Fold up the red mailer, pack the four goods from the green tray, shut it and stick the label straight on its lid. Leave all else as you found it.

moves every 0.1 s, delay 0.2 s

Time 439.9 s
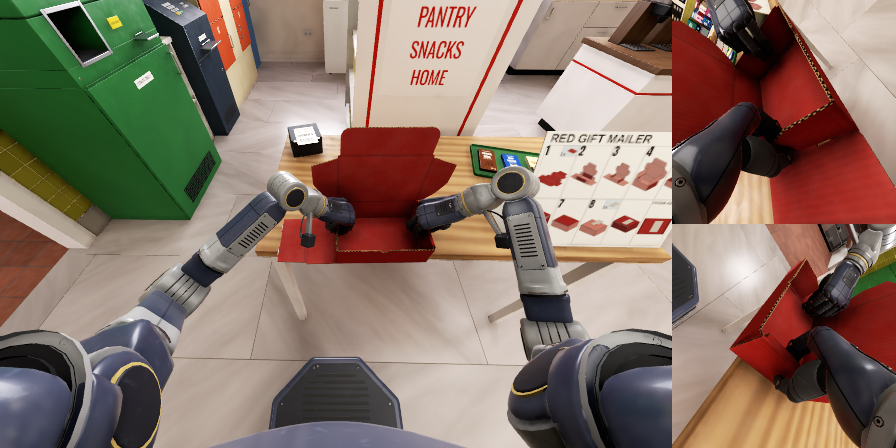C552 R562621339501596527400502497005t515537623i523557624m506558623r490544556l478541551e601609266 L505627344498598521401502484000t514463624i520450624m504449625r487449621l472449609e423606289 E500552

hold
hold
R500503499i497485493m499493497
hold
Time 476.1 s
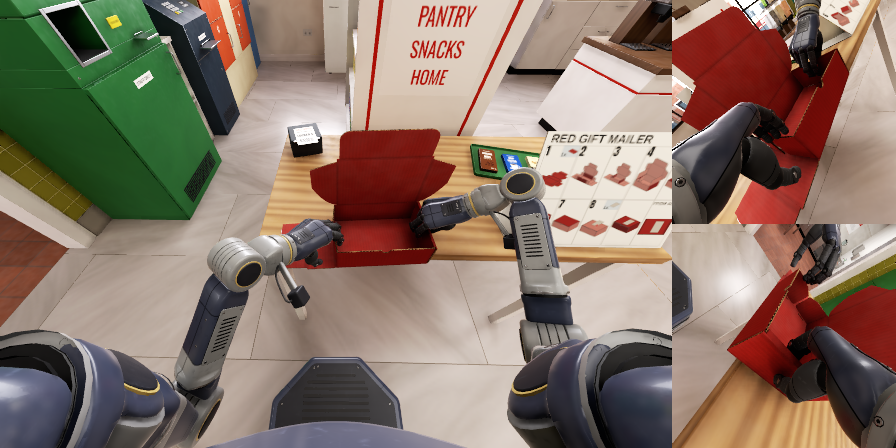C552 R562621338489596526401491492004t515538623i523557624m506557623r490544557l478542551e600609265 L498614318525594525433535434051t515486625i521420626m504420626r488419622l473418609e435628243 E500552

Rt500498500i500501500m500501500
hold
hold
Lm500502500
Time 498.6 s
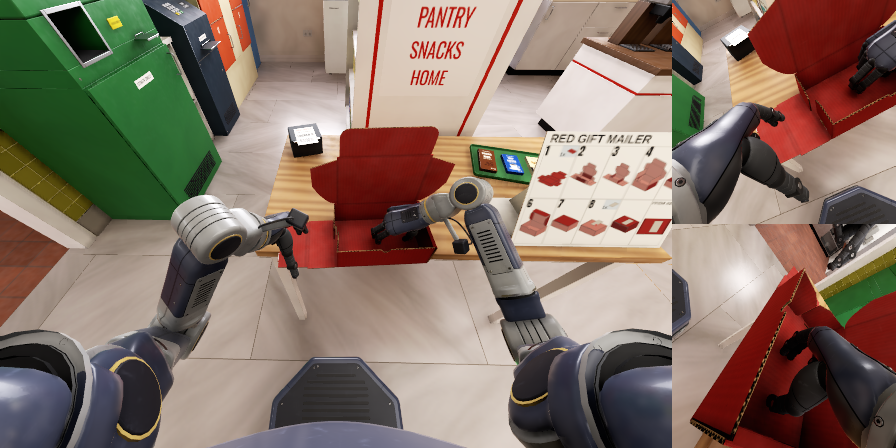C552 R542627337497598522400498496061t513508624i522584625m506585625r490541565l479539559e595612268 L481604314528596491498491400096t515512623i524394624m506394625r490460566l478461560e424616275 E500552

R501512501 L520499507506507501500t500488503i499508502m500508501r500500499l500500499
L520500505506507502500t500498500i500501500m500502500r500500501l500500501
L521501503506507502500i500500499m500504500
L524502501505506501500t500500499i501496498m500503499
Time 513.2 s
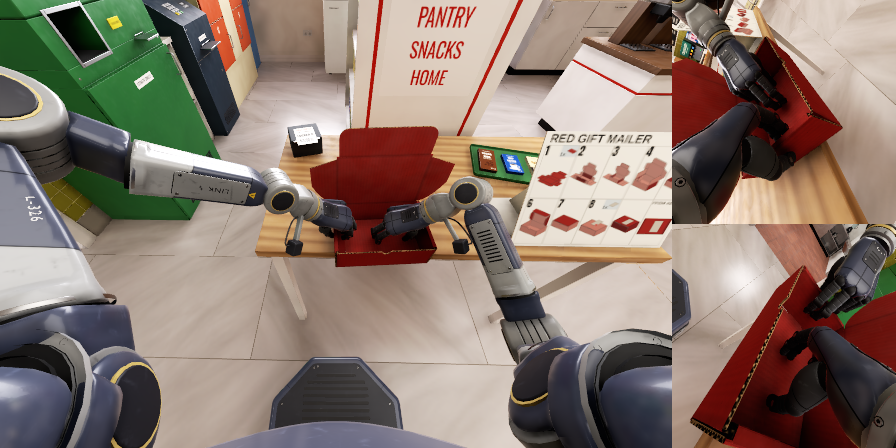C552 R542627337497598521400498496061t513509624i522585625m506585625r490541565l479539559e595612268 L503620335499597526400500494015t516465623i524435625m507436624r490457557l478458551e416527302 E500552

Le497500498
L500495500
hold
Lt502471487i497518494m499515494r500500499
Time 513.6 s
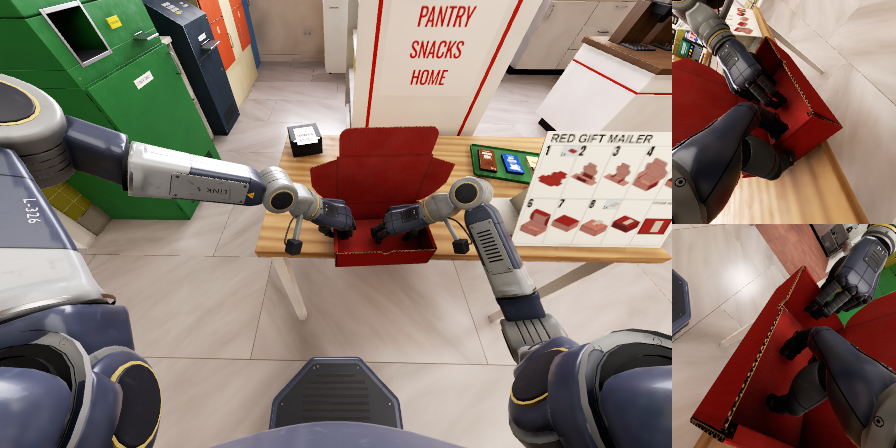C552 R542627337497598521400498497061t514509624i522585625m506585625r490541565l479539559e595612268 L502619335498597526400500494013t516463623i524435625m507436624r490457557l478458551e415528302 E500552

hold
hold
Lt502471486i498515495m499513495
hold
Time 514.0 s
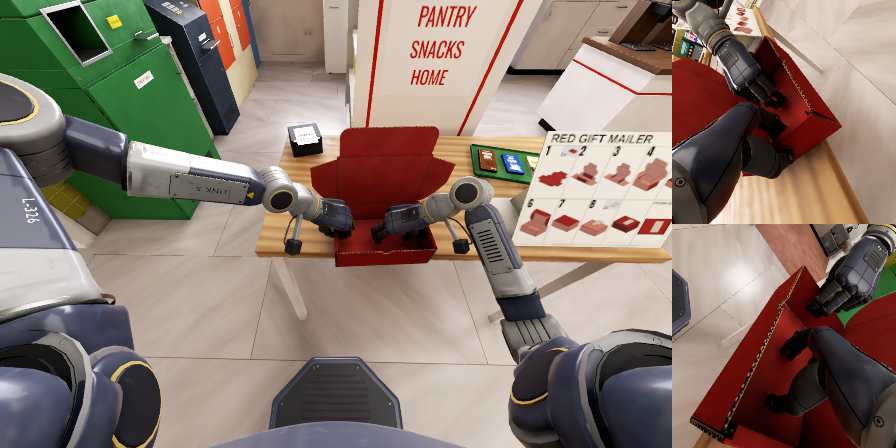C552 R542627337497598521400498497061t514508624i522584625m506585625r490541565l479539559e596612268 L502619335498597526400499494004t516460623i523442624m506441623r490457556l478458551e415527302 E500552

hold
Lt502471485i498513495m499512494
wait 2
L501502499500499496500t501474487i497511496m499511495
L501508498501499493500t500477490i498509497m499509496
L500512498500499493500t500480492i498507498m499507498
L500516498499499495500t501482493i499506498m500506498
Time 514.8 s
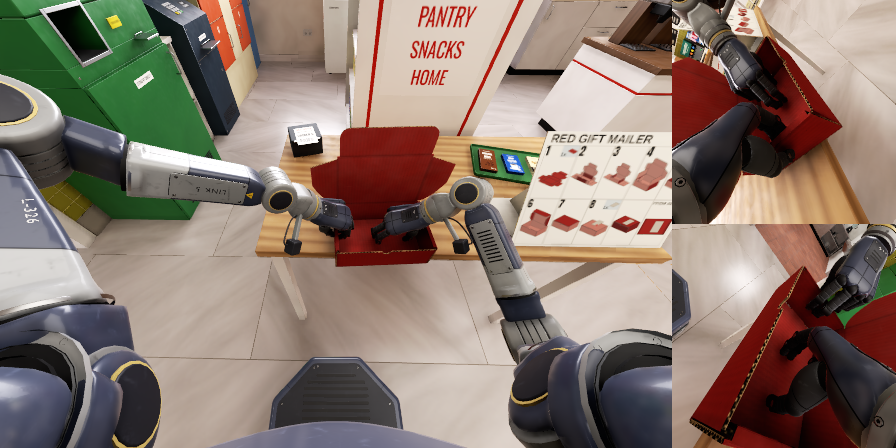C552 R542627337497598522400498497061t514508624i522584625m506585625r490541565l479539559e595612268 L502619336502596527400504493004t516461623i523443624m506442624r490457556l478458551e413529301 E500552

L500520499t502483493i499505498m500505498
L500520499499500500500t504484494i499507498m500506497
L500523499t504484494i499506498
L499524499t504484494
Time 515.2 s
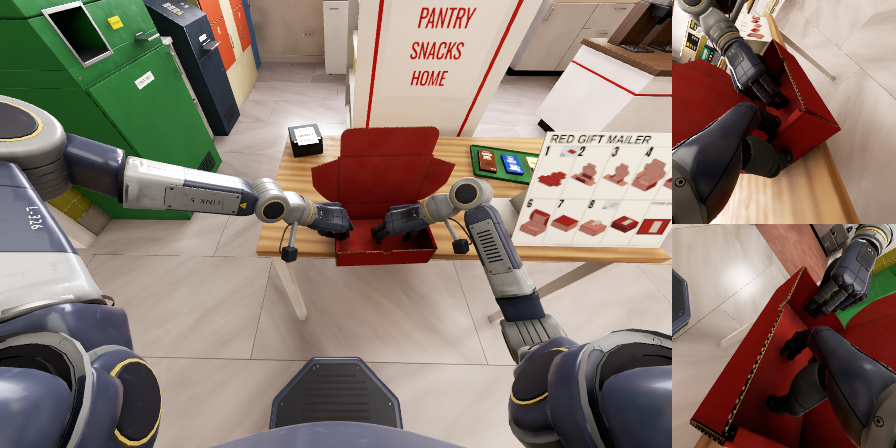C552 R542628337497598522400498497061t513508624i522584625m506585625r490541565l479539559e596612269 L503622336508595529401511492004t512462623i523443624m506442624r490457555l478458551e412532302 E500552

R501512502499500496500 L499524499i499504498
Lm500503499
L498522498t504483494i500503499
R502512502 L498520498
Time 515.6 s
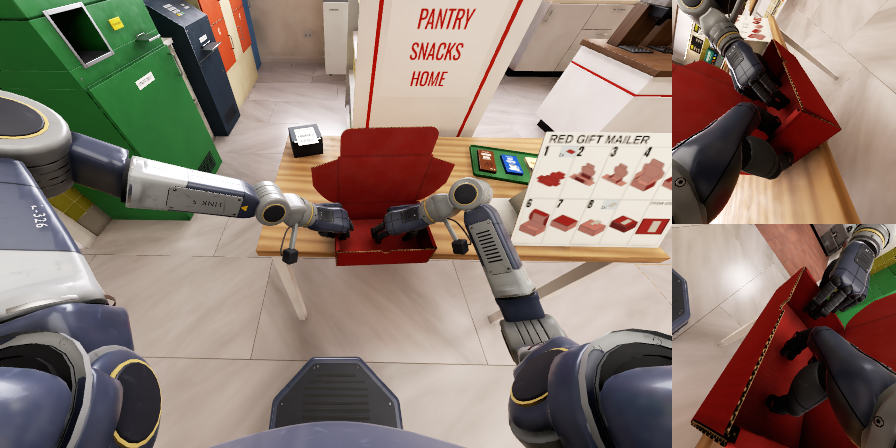C552 R542628338498597522400498497061t514508624i521584625m506585625r490541565l479539559e596612269 L503622337509595530401512493005t513464624i522445623m506444623r490457554l478458551e413532303 E500552

L498513498
L498507498t504484495
L499505498
hold
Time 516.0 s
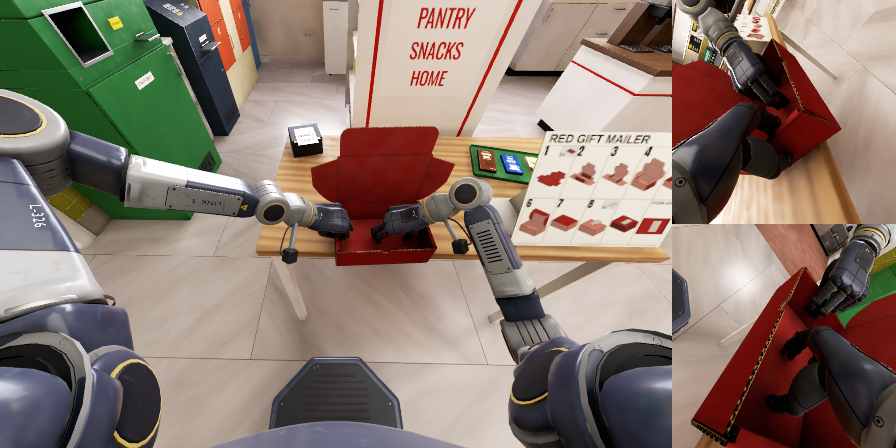C552 R542627337497598522400498497061t514509624i521584625m506585625r490541565l479539559e596612269 L503622336508595529401511493005t513463623i523444624m506443623r490457555l478458551e412532302 E500552

L500506498498500500500
hold
R501511501 L499505499
R501508501 L496503502
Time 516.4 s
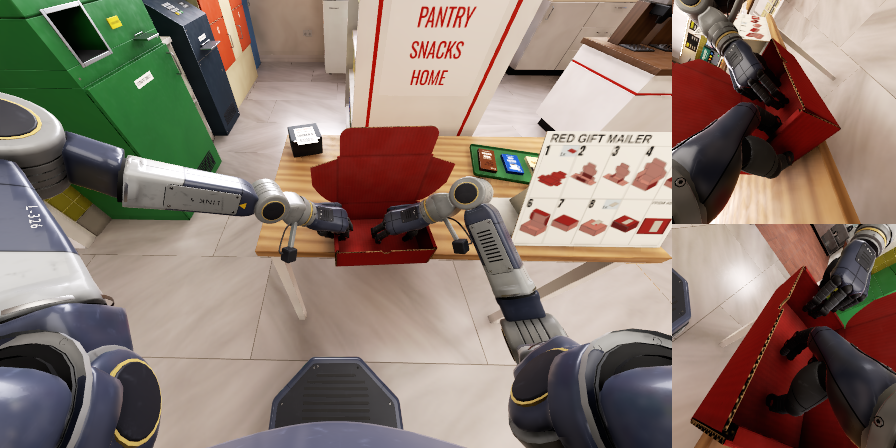C552 R542627337498598522400498497061t514509624i522584625m506585625r490541565l479539559e596612269 L502622336508596528401511493005t513463624i523444624m506443624r490457555l478458551e411532301 E500552

R500504502 L491501505e483520495
R493503505 L484501509499501500500t502485495i499507498m499506498e477526491
R485503508500501497500t501499500r500499501l500500501 L478501513e475529488
R482503510i502497500 L476502513e477528487
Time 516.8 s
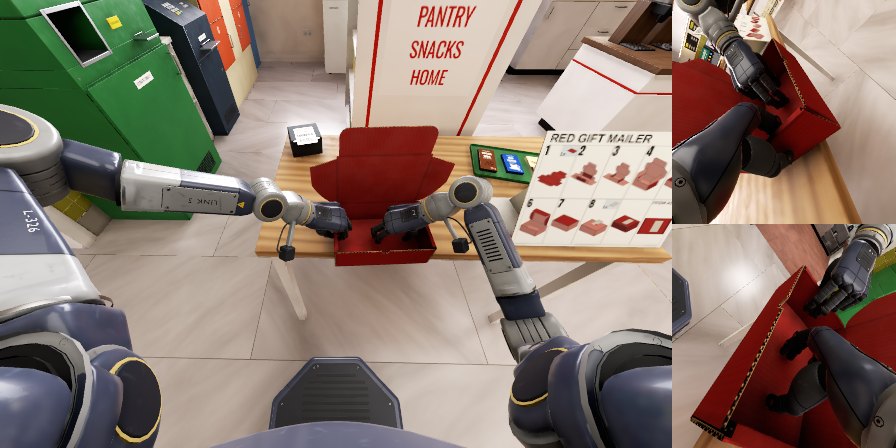C552 R541627337498598521400499497063t514509624i523588625m506585625r490541565l479539559e595611270 L500621337508596527401510493005t514461623i524442625m507441624r490457556l478458551e405539299 E500552

R481504511i502496500 L476502513499500500500t502488495i498508497m500509496
R482504511500501498500i502494500 L477502513499501501500
R483504511i501493501 L477502514
R482504511501501498500i500492501 L477502514
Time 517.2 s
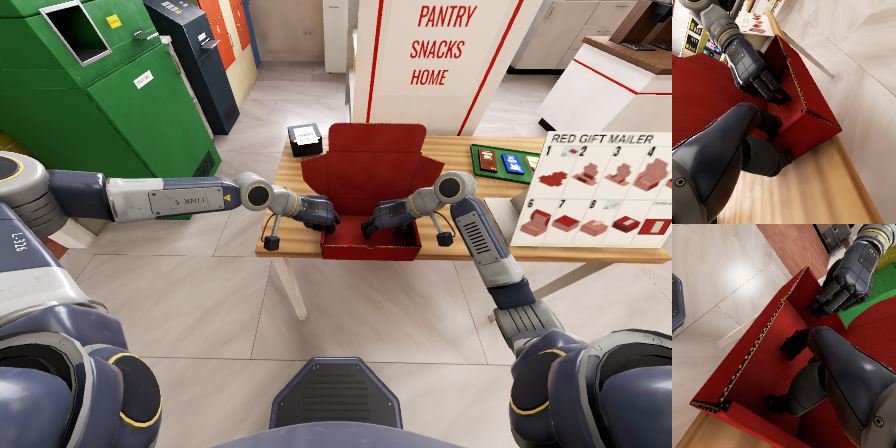C552 R533627342499598521400499498064t515508624i524590625m506585625r490540565l479539560e593609276 L491621342509596527401511495005t514461623i524442625m507440625r490457556l478458551e397548294 E500552

R482504512i500491501 L477502513500501500500
R482504512500501498500i500491500 L476502513t502488496
R481505511500501498500i500492500 L476502514
R482505512 L477501514
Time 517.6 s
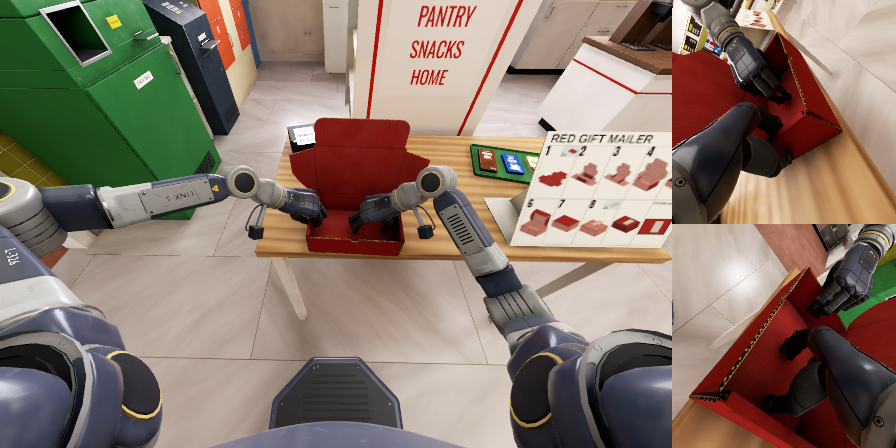C552 R525627347499598521400499499063t515508624i524587625m506585625r490540566l479539560e589607282 L482621349509596527401511496005t514461623i524443625m507440625r490457556l478458551e393555290 E500552

R483504512500501497500e493491516 L478501513499501501500
R482505511500502497500 L485502508
R483505510
R490505507
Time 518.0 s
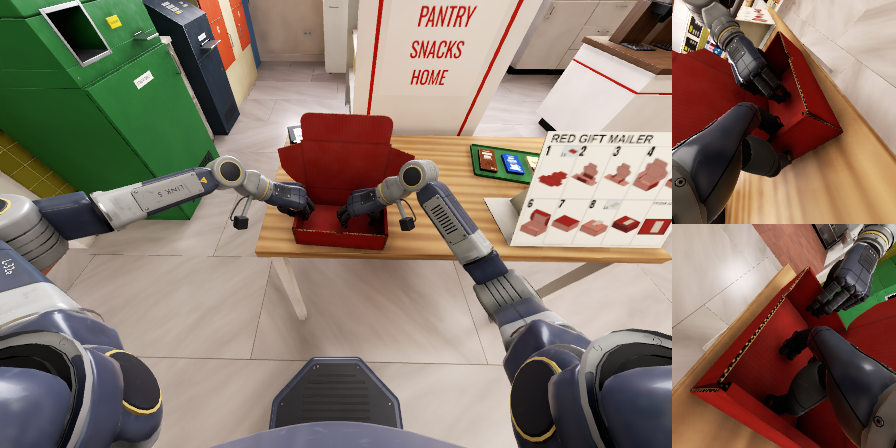C552 R517627352500598521400500501061t515508624i524583625m506585625r490540566l479539560e586603289 L474621354509596527401510497005t514461623i524443625m507440625r490457556l478458551e392558288 E500552

Ri500504501 Lt502490497i499506498m499507497
Ri500508502 Lt502491497i499505498m499506497
Ri500510502 Lt503490497i499506498m499507497
R500503500501501499500t500503500i500509501m500498500 Lt503484494i498508497m499509496
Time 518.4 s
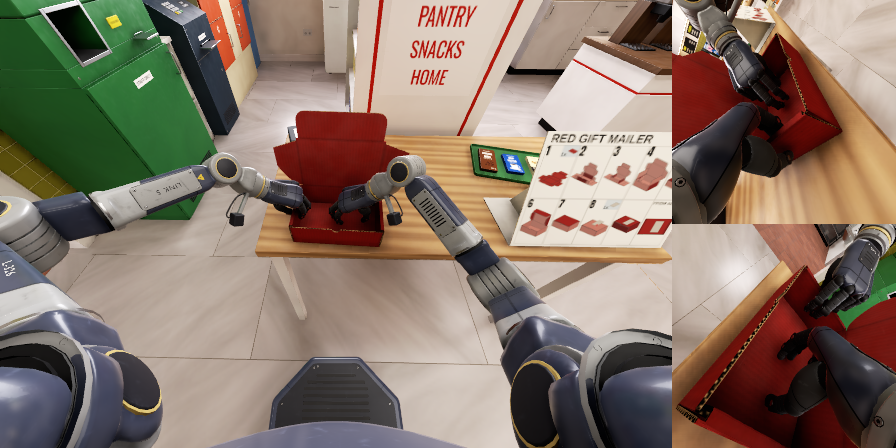C552 R513627354501598521400500501057t515508624i524575624m506585625r490540566l479539560e584602291 L473621355509596527401510497005t513462624i523443625m507441624r490457556l478458551e392558288 E500552

R500492497501504499500i500510501 L500504499t505474488i498513495m499514493r500500501
R499479494500506499500t500505500i500505500m500496500 L500507499t506470485i497515493m499516491
R499467493500505499500t500504500i500496499m500499499 Lt506469485r500500501
R499464494500504499500t500512499i499487498m500496499r500501498l500500498
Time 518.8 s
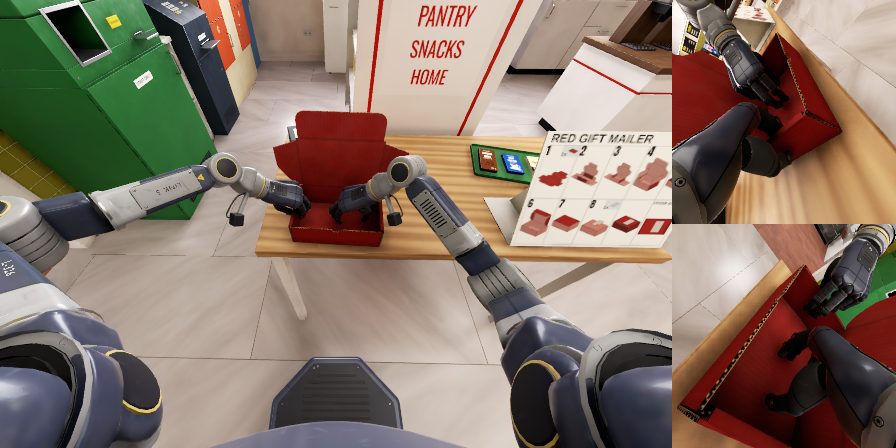C552 R513624353502598521400501505058t515510624i524584626m506584625r490540566l479539560e584602291 L473621355509596527401510497004t513462623i523444624m506442624r490457555l478458551e392558288 E500552

R499464497500503500500t500504500i500496500m500495500r500500501l501500500 Li498515493
R500464499500502500500t500506500i500498500m500496500r499500500l500500499e503480514 Lt506470485r499500500
R501466500499505501500t501515498i500495500m500491499r500500498l500500498
R503469500498509501500t499500500i500499500m501500500r500500501l500500501
